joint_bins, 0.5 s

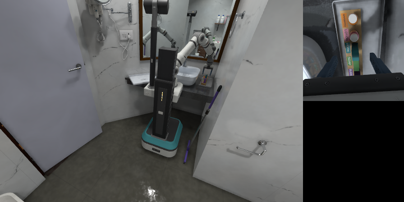R joints 35 42 88 0 50 -32, 552 -350 839, 0 0 -100, -7 -100 0, 78. Torso joints 427. Base. Camera -1141 -257 1434, 77 30 -56, 38 -93 3

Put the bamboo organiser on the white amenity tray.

128 146 131 128 107 128 181 128 128 128 128
